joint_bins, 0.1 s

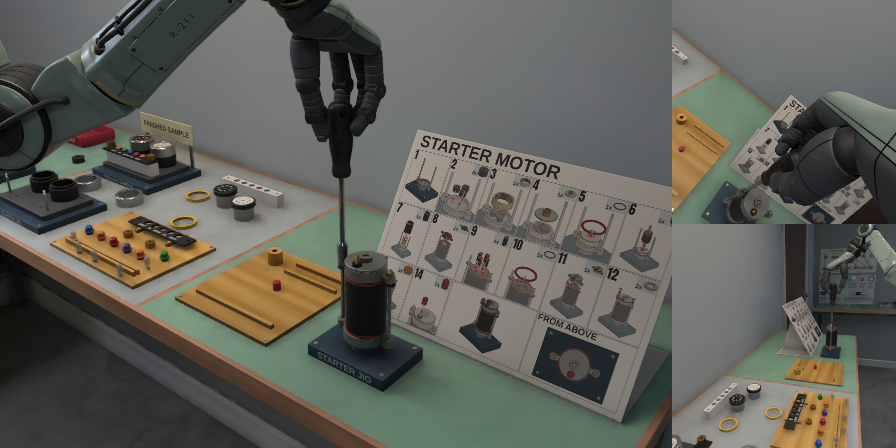R joints -2 33 98 32 -107 -43, 663 131 330, 0 -1 -100, 49 87 0, 26, tips 18 40 148, 27 82 150, 5 89 150, -16 63 143. Torso joints 829. Base. Camera 764 -689 580, -10 90 -42, 99 11 -1

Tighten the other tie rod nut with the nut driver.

129 133 118 135 122 112 58 128 128 128 128 128 128 128 128 128 128 128 128 128 128 128 128
